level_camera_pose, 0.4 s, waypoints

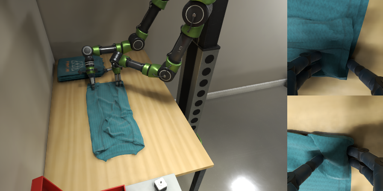R -354 878 1168, 0 100 -5, -28 4 96, 44, tips 0 -30 145, 12 29 146, -12 32 146. L -182 878 1207, 1 100 -5, -28 5 96, 46, tips 0 31 145, 12 -32 147, -12 -32 147. Base. Camera 1716, 1 64 77, 100 -1 0
R412720542500600495472504596044t500500500i500500500m500500500 L455719552501600495472505596046t500500500i500500500m500500500 B500500500

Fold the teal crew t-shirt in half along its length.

R412720541500600495472505596033t500506500i500494500m500495500 L455720552502600496472505596032t500492500i500506500m500507500
